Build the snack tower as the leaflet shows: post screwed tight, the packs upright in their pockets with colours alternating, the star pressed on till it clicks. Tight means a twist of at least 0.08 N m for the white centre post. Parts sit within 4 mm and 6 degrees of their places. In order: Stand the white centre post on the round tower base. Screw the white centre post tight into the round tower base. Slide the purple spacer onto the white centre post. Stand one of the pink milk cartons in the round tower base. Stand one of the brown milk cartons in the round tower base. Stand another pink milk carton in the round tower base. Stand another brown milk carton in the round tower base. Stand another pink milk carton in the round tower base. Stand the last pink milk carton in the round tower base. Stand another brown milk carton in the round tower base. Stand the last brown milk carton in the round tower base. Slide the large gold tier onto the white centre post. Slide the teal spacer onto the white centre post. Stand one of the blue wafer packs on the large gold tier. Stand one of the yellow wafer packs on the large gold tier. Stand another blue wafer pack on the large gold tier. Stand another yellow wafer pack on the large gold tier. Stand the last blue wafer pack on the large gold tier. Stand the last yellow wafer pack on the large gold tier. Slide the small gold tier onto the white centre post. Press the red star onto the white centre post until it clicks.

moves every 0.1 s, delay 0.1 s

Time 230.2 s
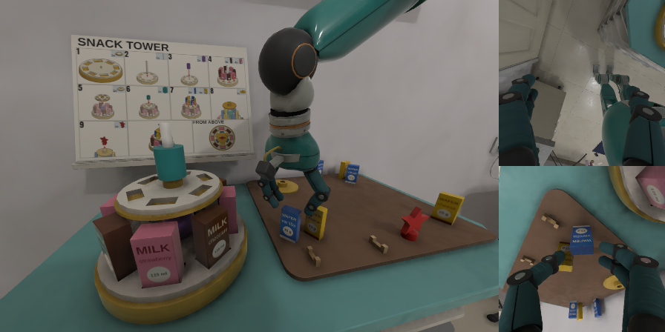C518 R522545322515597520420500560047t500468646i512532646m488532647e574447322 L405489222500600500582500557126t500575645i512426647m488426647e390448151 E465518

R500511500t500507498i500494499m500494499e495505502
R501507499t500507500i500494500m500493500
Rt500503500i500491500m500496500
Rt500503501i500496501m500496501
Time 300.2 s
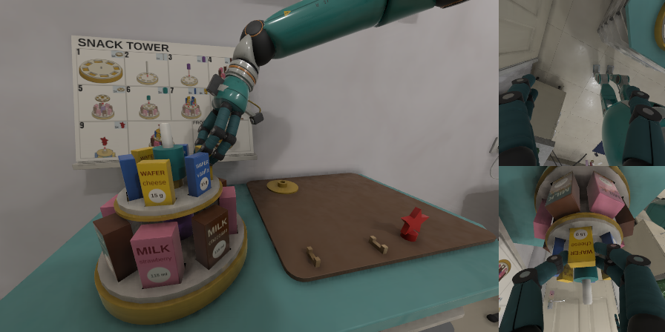C518 R479520327455584470555500417030t500476645i512523646m488521647e575454324 L405489222500600500582500557126t500575645i512426647m488426647e390448151 E465518

Rt500509498i500491498m500497499
Rt500510497i500490497m500496498
Ri500489497m500495499
Rt500509497i500490497m500496499
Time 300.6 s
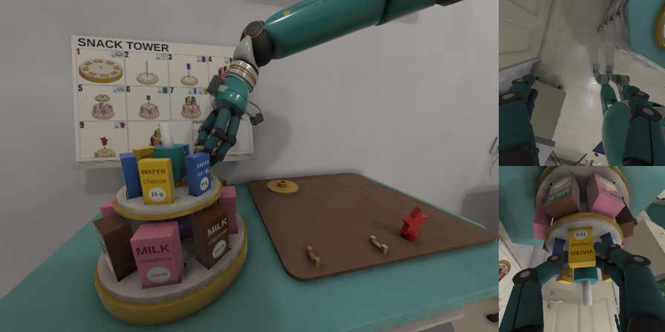C518 R479520327455584470555500417029t500476645i512524646m488521646e575453324 L405489222500600500582500557126t500575645i512426647m488426647e390448151 E465518

Rt500504499i500496499m500498500
Rt500499500i500501500m500501500
Rt500498500i500502500m500502500
Rt500497500i500503500m500503500
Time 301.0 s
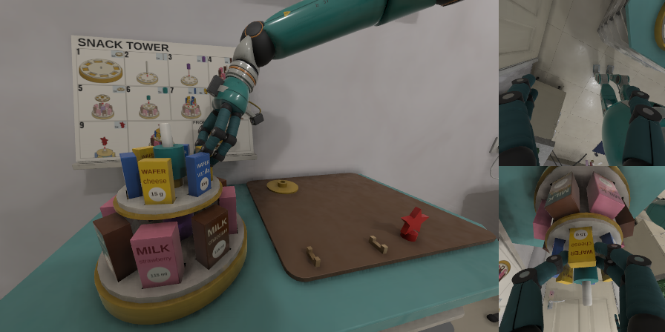C518 R479520327455584470555500417031t500475645i512525646m488522647e575453324 L405489222500600500582500557126t500575645i512426647m488426647e390448151 E465518

Rt500496500i500504500m500504500
Ri500503500m500504500
Rm500505500
hold
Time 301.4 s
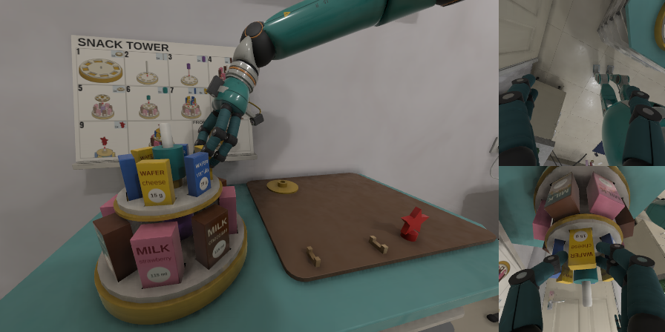C518 R479521327455584470555500417039t500471645i512528647m488526647e575454324 L405489222500600500582500557126t500575645i512426647m488426647e390448151 E465518

R500490500m500502500
R501477501t500498500i500502500m500502500
R512477511502501498500t500495501i500505500m500505500
R527489524503501495500
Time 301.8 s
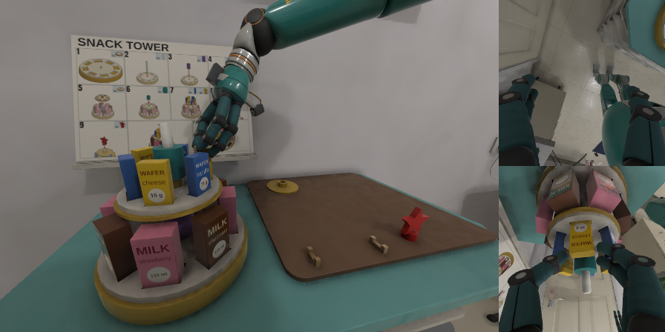C518 R479514327455584470555500417043t500470645i512530647m488529647e576452323 L405489222500600500582500557126t500575645i512426647m488426647e390448151 E465518

R537501531503501493500t500497500
R540509534504501492500
R540511534505501491500
R540511534505501490500e507498497
